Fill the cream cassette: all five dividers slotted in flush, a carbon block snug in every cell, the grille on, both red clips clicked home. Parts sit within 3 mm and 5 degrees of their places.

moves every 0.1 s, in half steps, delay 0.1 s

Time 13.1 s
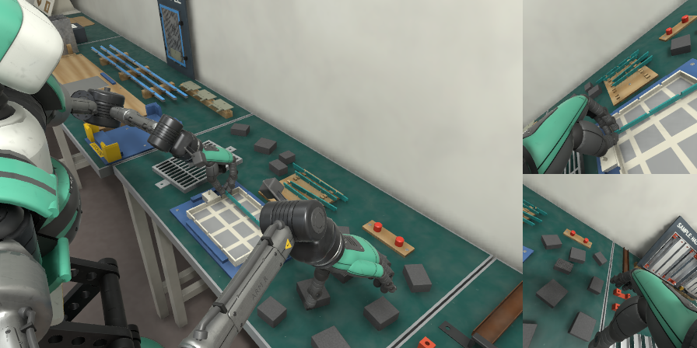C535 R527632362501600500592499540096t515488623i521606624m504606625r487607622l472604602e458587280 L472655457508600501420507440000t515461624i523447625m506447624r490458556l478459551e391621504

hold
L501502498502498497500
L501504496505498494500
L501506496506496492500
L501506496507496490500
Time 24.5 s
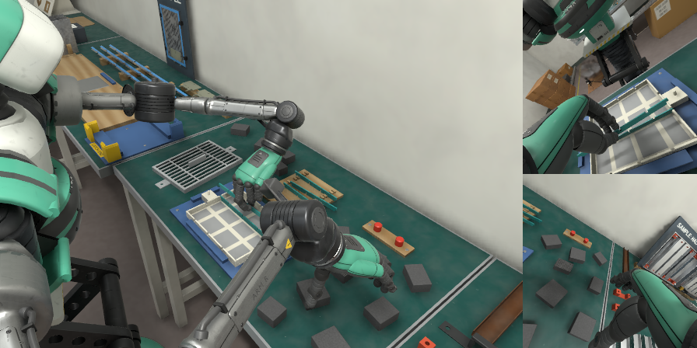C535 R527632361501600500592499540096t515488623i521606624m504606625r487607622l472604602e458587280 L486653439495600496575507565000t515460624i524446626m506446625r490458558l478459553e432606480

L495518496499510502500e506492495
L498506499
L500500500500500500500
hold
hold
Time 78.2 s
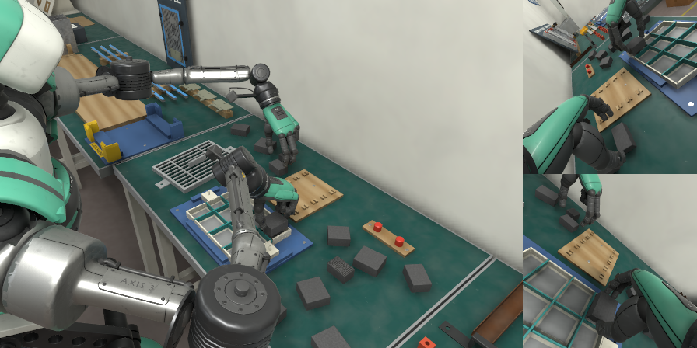C535 R503653428502600501579498561044t515516625i524575625m506575626r490543556l478542551e486602327 L506657495501600499443501582063t515492625i523414625m507414626r490460566l478461559e414600501

R500504500 L498510499
R498506499 L497510500500500503500
R498506499 L499510502
R500504500 L500510500
R500506500 L500510500
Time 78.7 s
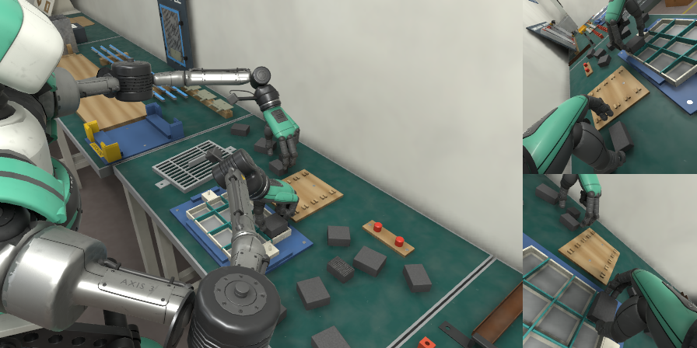C535 R502655428502600501579497561044t515516625i524575625m506575626r490543556l478542551e486602327 L506659495499600499443500582063t515492625i523414625m507414626r490460566l478461559e415601500

R500506500 L500510500
R498508499 L500508500
R500508500 L500510500
R500508500 L500510500
R500508500 L498510499
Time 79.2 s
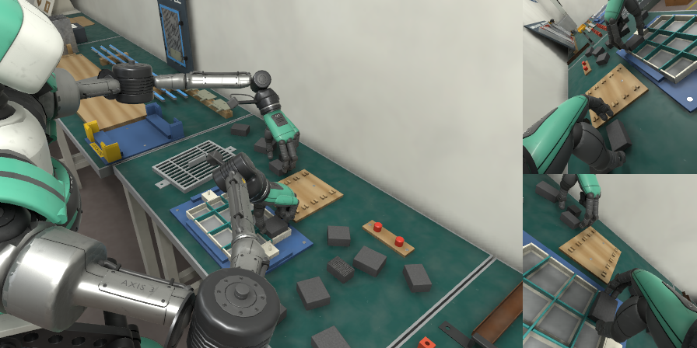C535 R503657428502600501579498561044t515516625i524575625m506575626r490543556l478542551e486603327 L506662495499600499443500582063t515492625i523414625m507414626r490460566l478461559e416602499

R498506499 L498508499
hold
R500500500
hold
hold
Rt501509499i499496500m500496499 Lt500498500i500503500m500503500
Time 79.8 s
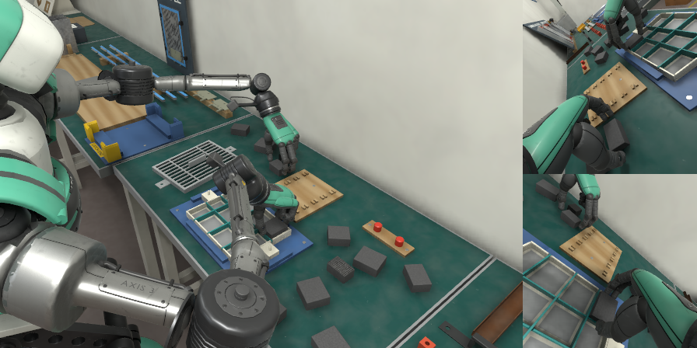C535 R502658428502600501579498561044t515516625i524575625m506575626r490543556l478542551e486604327 L506663495499600499443500582063t515492625i523414625m507414626r490460566l478461559e416603499

Rt500503500i500499500m500498500 Lt500495500i500505500m500505500
Rt500499500i500501500m500501500 Lm500505500
Rt500499500i500501500m500501500 Li500505500m500505500
Rt500498500i500502500m500502500 Lt500496500i500505500m500506500
Rt500498500i500503500m500503500 Li500505500m500506500
Rt500495500i500506500m500507500r500499501l500499501 Lt500496500i500505500m500506500
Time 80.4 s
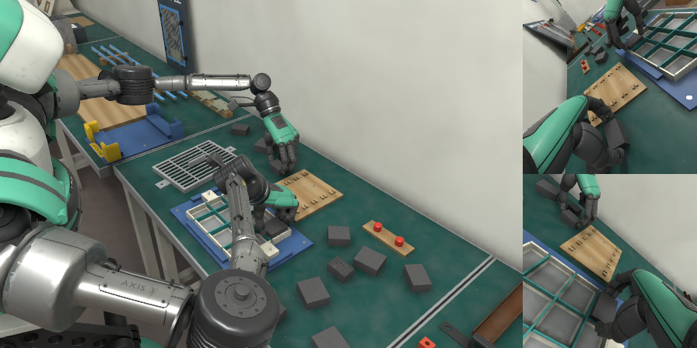C535 R503658429502600501579498561048t515513625i524577626m507577626r490543556l478542551e486604327 L506663495499600499443500582051t515487625i523421625m507421626r490460566l478461559e416603499

Rt500494500i500508500m500509500r500499502 Lt500501500i500505500m500501500
Rr500498506l501498505 Li500505500
Rt500498500r500499504l501499503 Lt500495499i500501500m500503499
Rr501497505l501499506 Lt501489499i500501500m499505499r500500498l501500498
Rr500498504 Lt501485498i500503499m499507498r500500497
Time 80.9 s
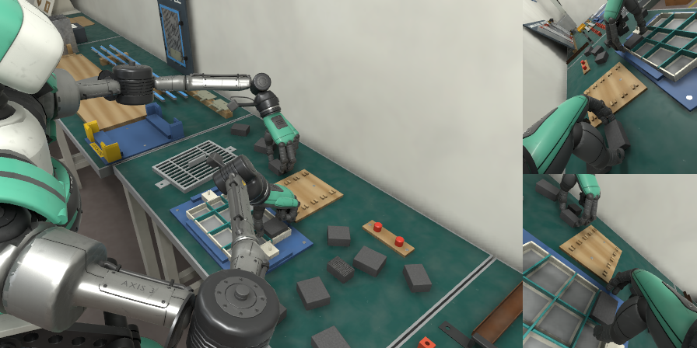C535 R503658428502600501579498561063t515508625i524585626m507586626r490541560l478540555e486604327 L506663495499600499443500582047t515487625i523426626m507425626r490460566l478461559e416603499

R500496500l500499504 L500496500t501487498i500505499l501499497
R502480497r500500502l500500502e504484501 L500480500t501487498i500507499m500508498r500500497
R509464494 L498462499500498500500r500500497l501500498
R536466482498498499500r500501501l501500501 L490444490500490500500l500500498
R564478470500494500500r500501501 L479436477500478500500i499506499r500500497l500500498e446470540
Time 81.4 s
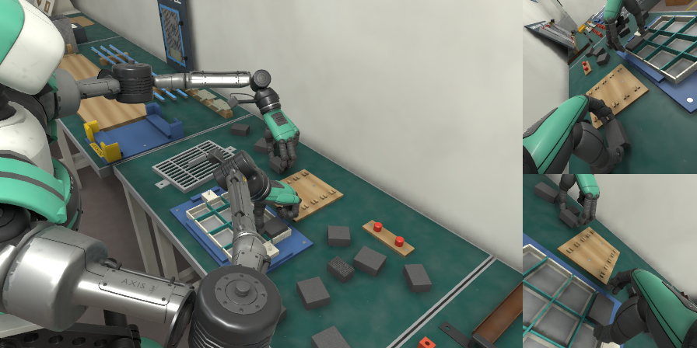C535 R503654428502600501579497561063t515508625i524585626m507586626r490539565l478539559e486602326 L506660495499600499443500582045t515485624i524425625m506425625r490460562l479460556e415602500

R589490459500490500500r500501501 L464448461500456500500
R600494454500486500500 L453470449500438500500r500499497l500499498
R605498451500484500500 L450490443499428502500
R607498452500482500500 L454494444497426500500
R603500451500482500500 L456498445497426500500t500487498r500499498l500499498
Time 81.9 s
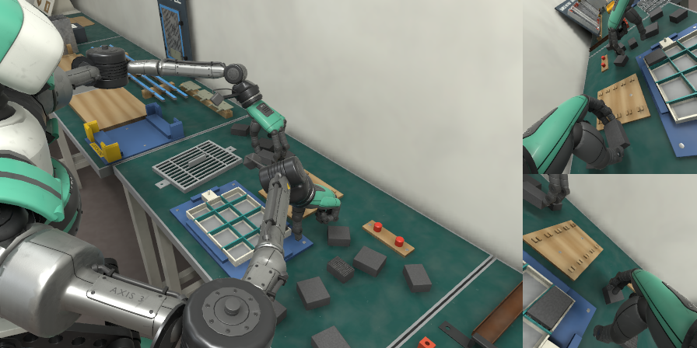C535 R525651418502600501573498569063t515508625i524586626m507586626r490540566l479539560e485598318 L498649486500600500415500553045t515485624i523425625m506426625r490459558l479459553e396595511

R595500455500484500500e500492497 L457500447499426502500e466500510
R584502460501488498500e502494504 L459500448500424500500
R574502467501492498500 L459500451500422500500r499499499
R552510476500494500500 L461500452500424500500
R532518486 L461504452500430500500
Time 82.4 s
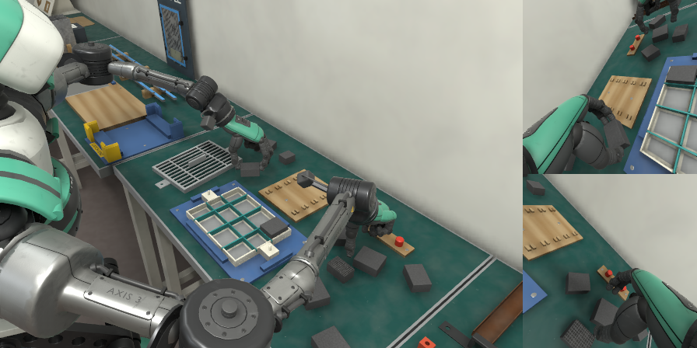C535 R548652407501600501564498577063t515508625i524586626m507586626r490540566l479539560e485597318 L487649473501600500400501490045t515485624i523425625m506426625r490458556l478458551e388594513

R515518493 L463508456500440500500
R505510496 L463512458502450501500
L472520467502462501500
L484528478500476503500
L493524490500488503500
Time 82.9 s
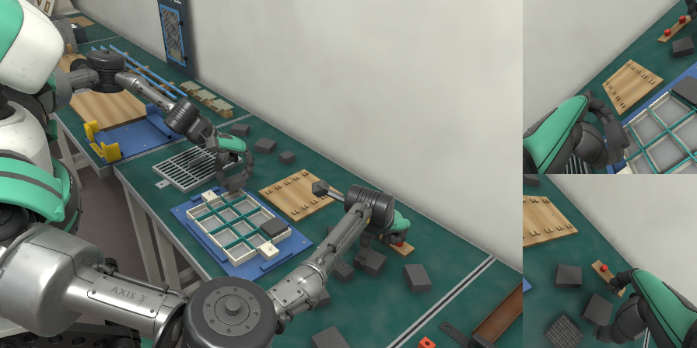C535 R552655405501600501563499578063t515508625i524586626m507586626r490540566l479539560e485599320 L478651462502600500417502445045t515485624i523425625m506426625r490458556l478458551e397599510

hold
hold
hold
hold
R500504500501498498500 L502502501500500497500
R500508500 L502504504
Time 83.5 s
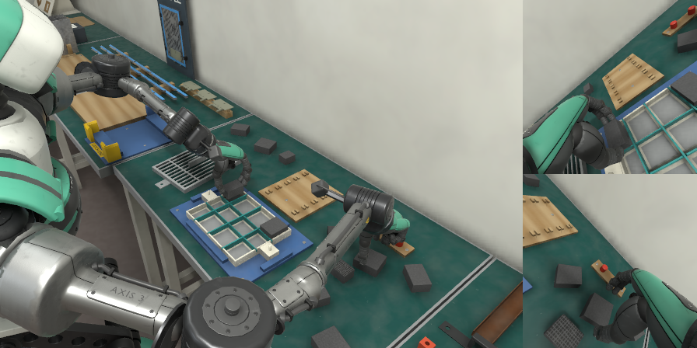C535 R552655405501600501563498578063t515508625i524586626m507586626r490540566l479539560e485599319 L477654461501600501420501440045t515485624i523425625m506426625r490458556l478458551e399601509

R498510499 L500508503
R498510499 L502508501
R498512499 L500510500
R500512500 L500510500
R499512502 L498512499
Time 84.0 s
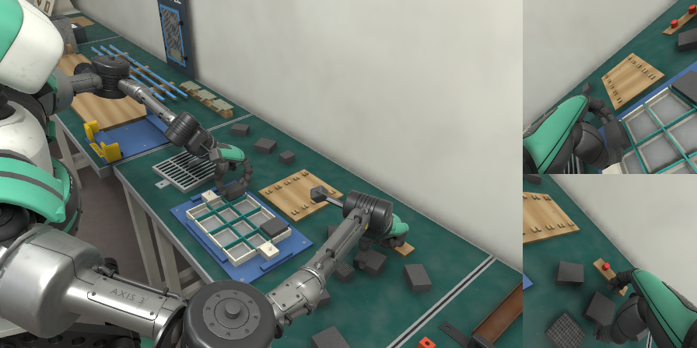C535 R552657405502600502562498578063t515508625i524586626m507586626r490540566l479539560e485600319 L478657461502600501420502440045t515485624i523425625m506426625r490458556l478458551e398602509

R499510502 L498512499
R500510500 L500510500
R500510500 L500508500
hold
L500502500498498499500
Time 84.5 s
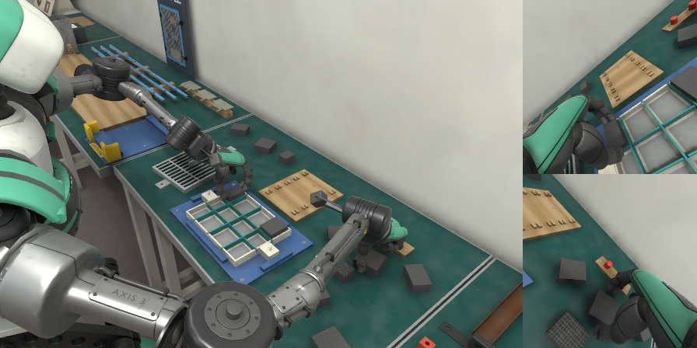C535 R552660405502600502562498578063t515508625i524586626m507586626r490540566l479539560e485601320 L477659461502600501420502440045t515485624i523425625m506426625r490458556l478458551e398603509

hold
L500500500500500500500
hold
Ri500499500m500499500 Lt500489499m500506499r500499500
Rt500504500i500495500m500495500 Lt500495500i500502500m500503500
Lt500501500i500499500m500499500r500501500
Ri500495500m500495500 Lr500501500
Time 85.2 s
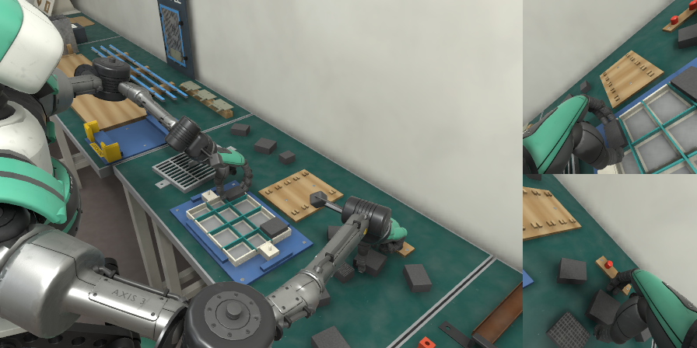C535 R552660405502600502562498578059t515509625i524583626m507584626r490540566l479539560e485601320 L478659461502600500420502440046t515486624i523425625m506426626r490457556l478458551e398603509

Rt500503500i500495500m500494500 Lt500501500i500498500m500498500
Rt500504500i500495500m500494500 Lt500502500i500497500m500498500
Ri500495500m500494500 Lt500504500i500496500m500496500
Rt500504500i500495500m500494500 Lt500507500i500491500m500490500r500500503l500502504
Rt500499500i500494500m500494500 Lt500504500r500501504l500501503
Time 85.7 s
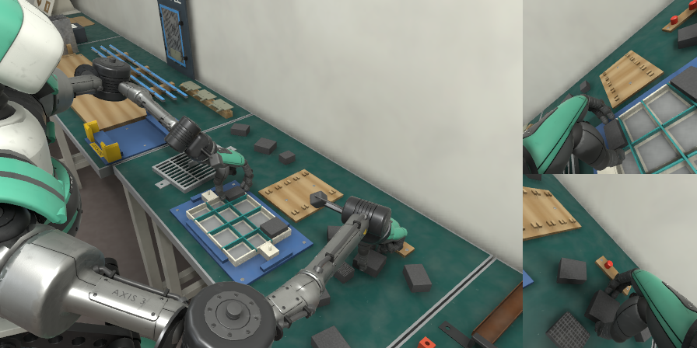C535 R552660405502600501562498578047t515513625i524576626m507576626r490540566l479539560e485601320 L478660461502600500420502440053t515489624i524421625m506422626r490458556l478458551e398603509

Rt500502499i500499499m500498499 Lr500501507l501502506
Rt500508499i499498499m500498498r500500499l500500498 Ll500500503
Rt500515498i499498499m500497498r500500497l500500497 Lr500501504l500500503
Ri499496500 Lr500500502l500500502
R500486500i500494500m499494499r500500497l501500497 L499484502r500500502
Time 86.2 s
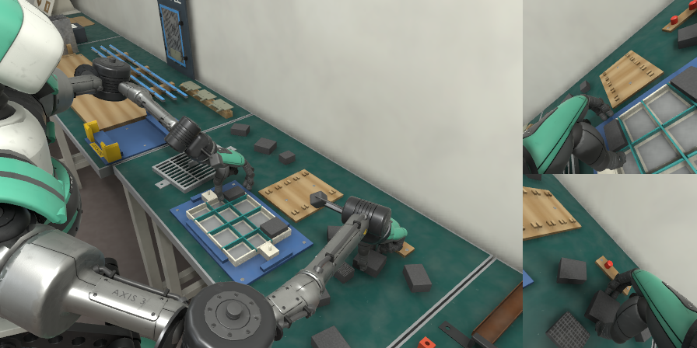C535 R552660405502600501562498578045t515515624i523575625m507575625r490540564l479539558e485601320 L478660461502600500420502440064t515493624i524414625m506414626r490460564l478460557e398603509

R500466500i500493499m499493499r500500497 L499466504r500500502
R485448507t501511499l501501498 L507458525500498500500l501500501e491474509
R464444518r500500497l500500498 L517464555500494500500
R433456538500504500500 L528476587500488500500l500501501
R410476553500510500500t501513498r500500497l500500498e502484497 L535488608500482500500l500501501
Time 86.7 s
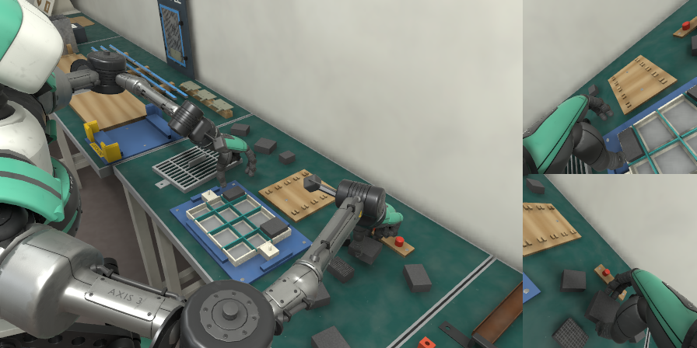C535 R548651407502600502562497578044t515514624i524574625m506574626r491540560l479540554e485598318 L480652468502600500422502438064t515493624i524414625m506414626r490460566l479460559e396599510

R391492564499514502500 L537494619500476500500
R386498565499516502500 L539496620502474501500
R384498564502516501500t501512499r499501499l500501498 L539498620502474501500e504490501
R387500564502518501500 L540498618502474501500
R391500561500516500500 L536500613500476500500
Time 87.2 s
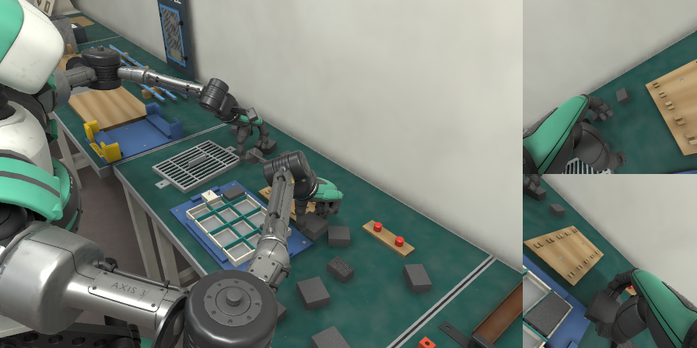C535 R520649423502600502572497570044t515514624i524574625m506574626r490540557l479540552e486597320 L489651498501600501436501423064t515493624i524414625m506414626r490460566l478461560e394597512

R398500559500514500500r500501499l500501499e511506560 L534500606501478498500
R413500551500510500500 L530506591501482498500
R428500541499508502500 L525510578503488500500
R446504530499506502500m500494498r500502499 L520520551502492501500
R463510520 L510528530
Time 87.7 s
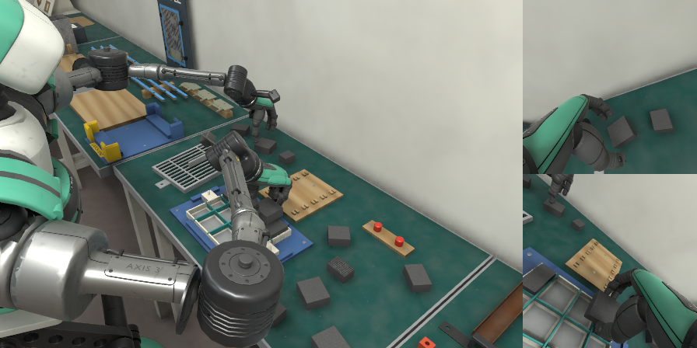C535 R498649437502600502579497562044t515514624i524574625m506574626r490541556l478542551e488599334 L497653523500600501449501414064t515493624i524414625m506414626r490460566l478461560e398597510

R479510512 L506526509501498498500
hold
hold
hold
hold
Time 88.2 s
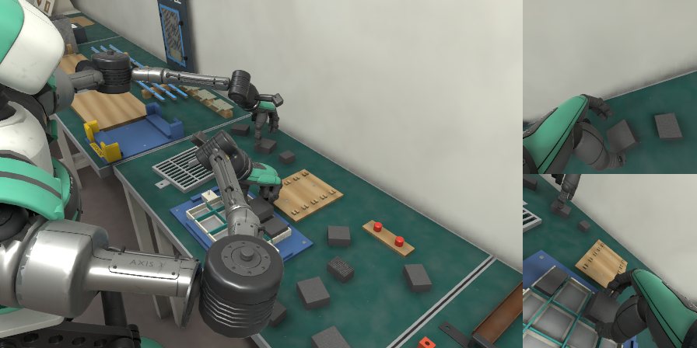C535 R494651439502600501579497561044t515514624i524574625m506574625r490543556l478542551e488601338 L498657525500600502450502413064t515493624i524414625m506414626r490460566l478461560e400599509

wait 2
R502500501502500501500 L498502499
R503502502 L497506500
R503506502 L499510502
R502508501 L499510502
R500510500 L500510500498500499500
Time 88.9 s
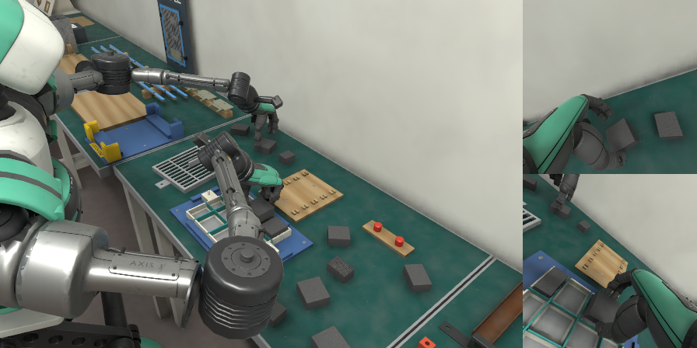C535 R495652439502600502579498561044t515514624i524574625m506574625r490543556l478542551e488601338 L497658525500600502450502413064t515493624i524414625m506414626r490460566l478461560e400599509

R500510500 L500510500
R500510500 L500512500
R500510500502500501500 L500512500
R500510500 L498512499
R500510500 L500512497
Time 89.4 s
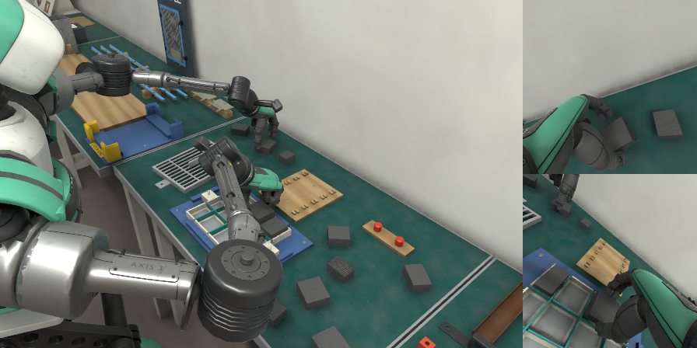C535 R495655439501600503579498561044t515514624i524574625m506574625r490543556l478542551e487603338 L497661525501600501450501413064t515493624i524414625m506414626r490460566l478461560e400600509

R498508499 L500508497
R498508499
R500508500
R500510500
hold
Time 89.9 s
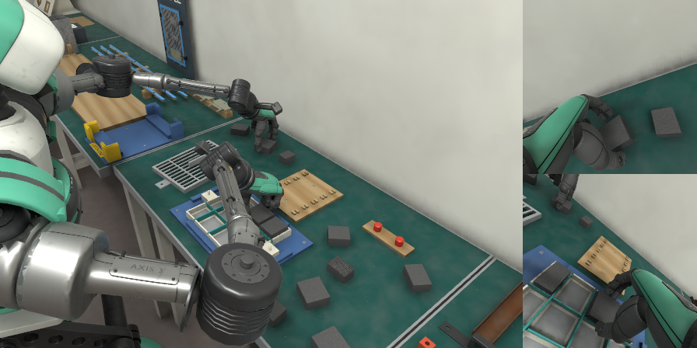C535 R495657439501600503579498561044t515514624i524574625m506574625r490543556l478542551e487604338 L497663525501600501450501413064t515493624i524414625m506414626r490460566l478461560e400601509

hold
R500500500
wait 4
R498502499
hold
hold
Ri499495499m500495499 Lt500499500i500501500m500501500
Rt500505500i500498500m500498500 Lt500495500i500505500m500505500
Rt500499500i500501500m500501500
Rt500499500 Lt500495500i500505500m500505500
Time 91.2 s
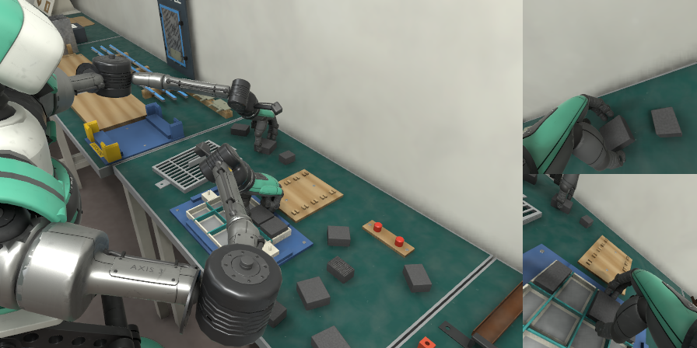C535 R495658439501600503579497561045t515514625i524574625m506574625r490543556l478542551e487605338 L497663525501600501450501413059t515490624i524417625m506416626r490460566l478461560e400601509

Rt500498500i500502500m500502500 Lt500496500i500505500m500505500
Rt500498500i500502500m500503500 Lt500496500i500505500m500505500
Rt500496500i500504500m500505500 Lt500496500i500505500m500506500
Rt500496500i500507500m500510501r500498504l500499504 Lt500496500i500505500m500506500
Rt500498500r500499504l500499503 Lt500501500i500501500m500503500
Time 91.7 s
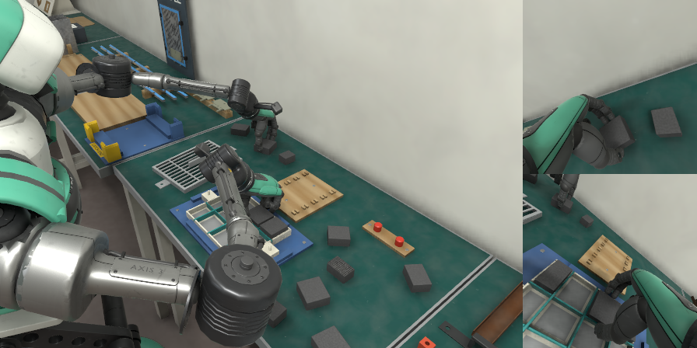C535 R495658439501600503579497561053t515510625i524578625m506578625r490543556l478542551e487605338 L497663525501600501450501413047t515485624i524424626m506424626r490460566l478461560e400601509

Rt500501500m500504500r500498507l501498506 Lt500496500i500501500m500502499
Rl500499503 Lt501490499i500503499m500503498r500500497l501499498
Ri500501500r500500504 L500500500t501486498i500505499m500504498
R500498500r500500502l500500502 Lr500500497l501500497
R503484500r500500502 L500486500i499506499m500507499r500500497l501500498e502488501
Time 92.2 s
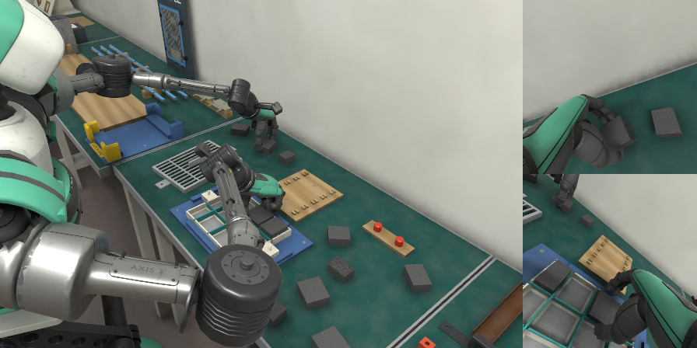C535 R495658439501600503579498561058t515510624i524583625m506583625r490541563l478540556e487605338 L497663525501600501450501413045t515484624i524424625m507424625r490460564l479460558e400601509

R510466497r500500502 L498468499i499507499r500500497l500500498
R535462489500490500500r500500502l501500502 L497446488r500500497l500500498
R566476477500476500500e503472458 L493438472500504500500r500500497l500500498
R595490468499454502500 L490444443502508501500
R610496461499436502500 L483464411502512501500r500499497l500499498
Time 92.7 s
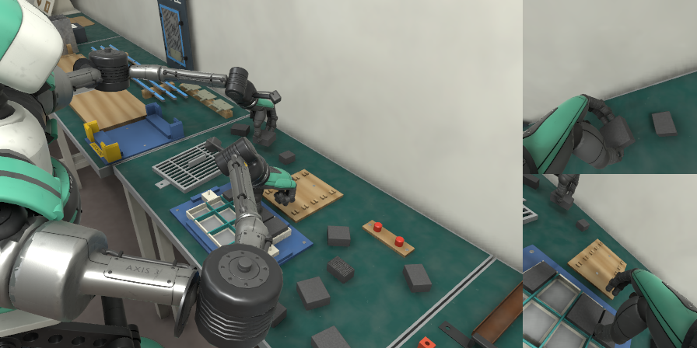C535 R504652436501600502572498570058t515510625i524583625m506583625r490541566l479539559e487601334 L497652522501600501449502414045t515484624i524425625m507425625r490460560l479460554e399597510

R611498462500432500500e498478466 L480482391500516500500e493494502
R605498465501436498500e500488490 L478494387499518502500e497496500
R596498471504442498500e500504510 L478500387499520502500r500499499l500499498e504500498
R585500475504450498500 L477504382499522502500e511506495
R571506477501462498500 L476502376499524502500e518506493
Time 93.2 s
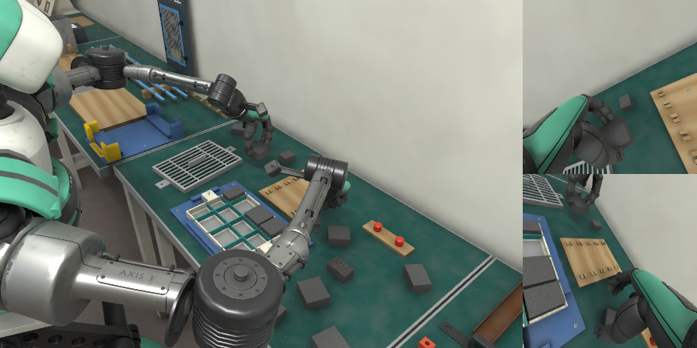C535 R530652428500600502525498597058t515510625i524583625m506583625r490541566l479539559e487597328 L492649494501600502437502423045t515484624i524425625m507425625r490459557l478459552e398596510

R546516484501476498500 L476500374499524502500r499499499e525508489
R526518492501488498500 L478500377500522500500e531508485
R509512494 L478502387500518500500e536508482
R501502498 L481502400499516502500
L484504417499512502500
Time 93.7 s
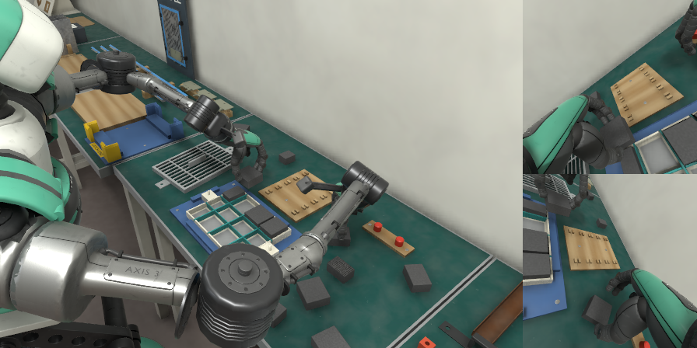C535 R539655425500600503510497599058t515510625i524583625m506583625r490541566l479539559e487600334 L487649464501600501423502436045t515484624i524425625m507425625r490458556l478459551e404598507

L488508435499508502500
L492516457500504500500
L495518476
L497512490
L500504497
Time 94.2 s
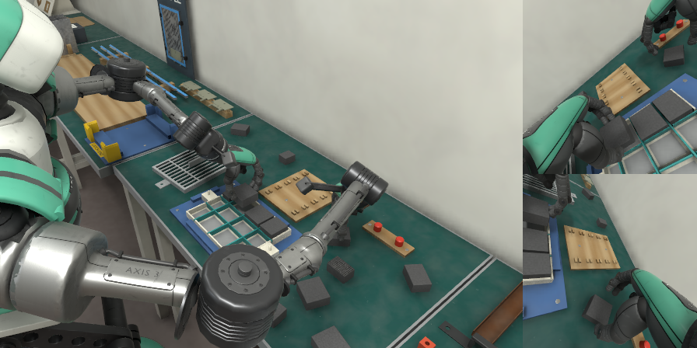C535 R539655424500600503511497599058t515510625i524583625m506583625r490541566l479539559e487600334 L484652451501600501420501440045t515484624i524425625m507425625r490458556l478459551e410601503

L500500500498502499500
hold
L500498500500500500500
L500498500
hold
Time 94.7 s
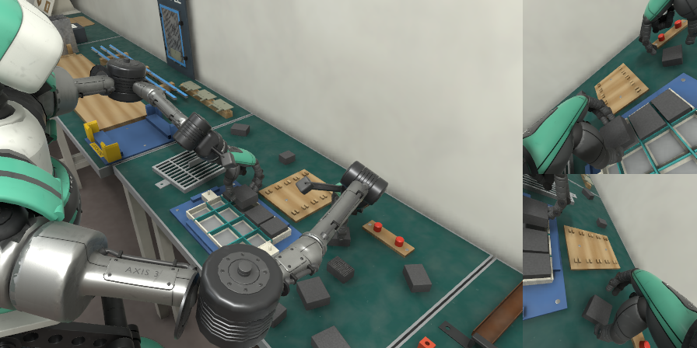C535 R539655425500600503511497599058t515510625i524583625m506583625r490541566l479539559e487600334 L484653451501600501420501440045t515484624i524425625m507425625r490458556l478459551e410602503

R500500500
R499504502 L502500501499500502500
R499508502498498499500 L503502502
R500510500 L504506501
R500510500 L500508500
R500510500 L500510500
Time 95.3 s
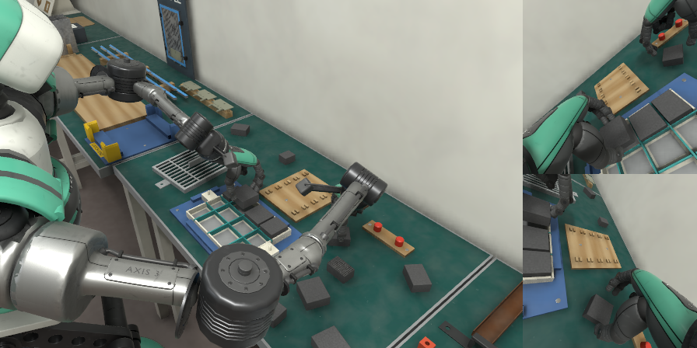C535 R539656425501600502510498600058t515510625i524583625m506583625r490541566l479539559e487601334 L485653452500600500420500440045t515484624i524425625m507425625r490458556l478459551e410602503

R500510500 L500510500
R500510500 L500510500
R500512500 L498510499
R500512500 L498510499
R500510500 L498510499
